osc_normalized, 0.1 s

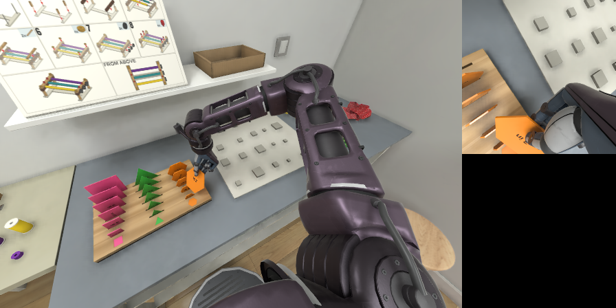R 457 -91 114, -18 55 -81, 25 -77 -58, 0, tips 12 29 104, 21 41 105, 5 41 105, -8 36 47, -18 35 43. Base. Head -28 47. Camera 122 -40 554, 60 -32 -73, -47 -88 0

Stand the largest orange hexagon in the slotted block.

[0.072, 0.023, 0.028, -0.040, -0.025, 0.100, 1.00, 0.000, -0.008, 0.002, 0.000, 0.000, 0.000, 0.000, 0.000, 0.000, 0.000, 0.000, 0.000, 0.000, 0.000, 0.000, 0.000, 0.000, 0.000, 0.000, 0.000]
